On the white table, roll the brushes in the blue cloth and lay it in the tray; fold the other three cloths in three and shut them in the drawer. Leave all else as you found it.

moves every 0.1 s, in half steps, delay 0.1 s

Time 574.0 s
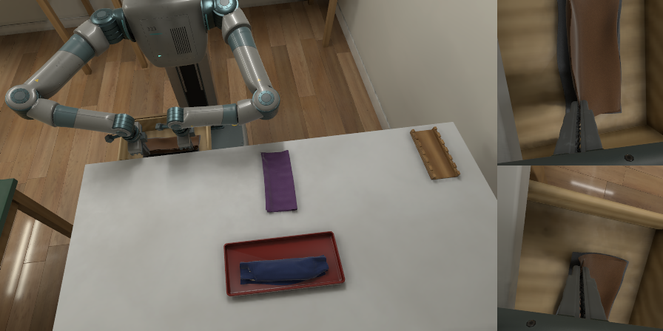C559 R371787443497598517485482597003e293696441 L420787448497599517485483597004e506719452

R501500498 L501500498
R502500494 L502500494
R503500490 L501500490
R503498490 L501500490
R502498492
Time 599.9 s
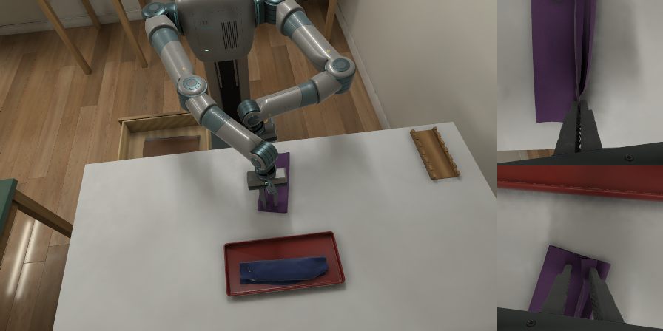C559 R508764368508598483400507493032e443691440 L507762416521597494403521493003e568692458

R489500501501500496500
R493500502502498492500
R493500502503498488500
R493502502507498483500
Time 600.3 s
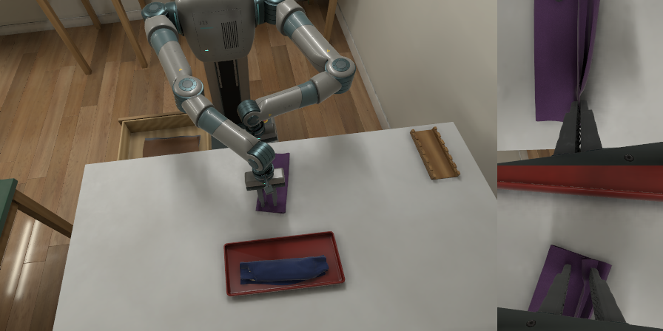C559 R507764368511598484401510492032e439691438 L507762416521597494403521493003e568692458

R495504503509498480500
R495504503509496480500
R497506503509496482500
hold
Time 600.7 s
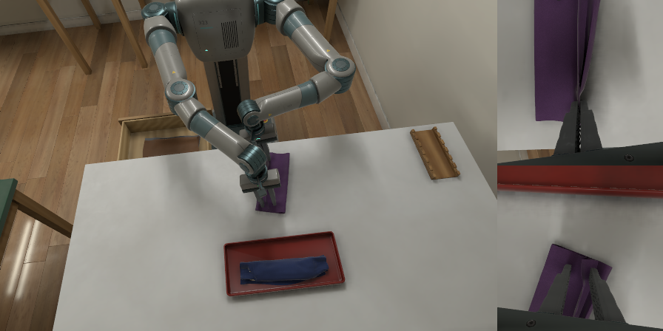C559 R507764368520597489402519492032e434692437 L507762416521597494403521493003e568692458

R498508501
hold
hold
hold
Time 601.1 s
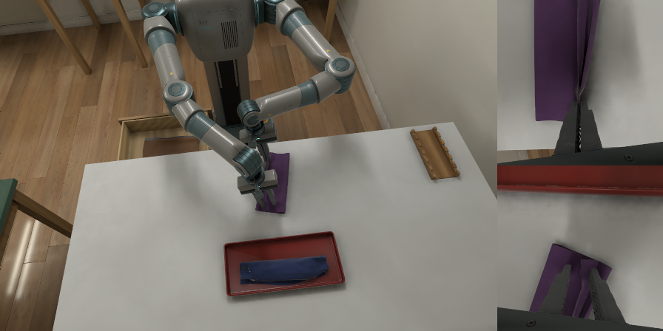C559 R507763368523597491403523491032e432693436 L507762416521597494403521493003e568692458

R495508503498500501500
R493506502497502505495
R491504502494502509500
R491504502495502511492 L499504502
R491502502495502511500
